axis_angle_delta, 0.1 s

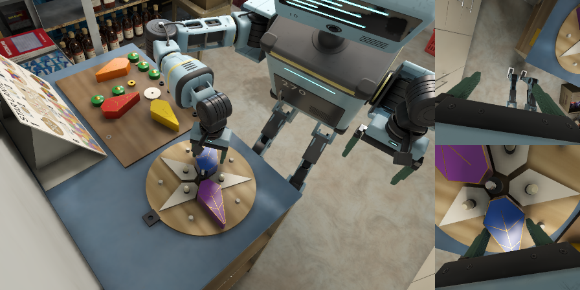R 480 -133 34, -1 0 -100, 41 -91 0, 76. L 377 251 238, 0 0 -100, 0 -100 0, 110. Base. Camera 934 151 784, -53 -30 -79, -59 80 9

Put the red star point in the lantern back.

right position: 0.0 0.0 1.2
left position: 0.0 0.0 0.0
base: 0.0 0.0 0.0
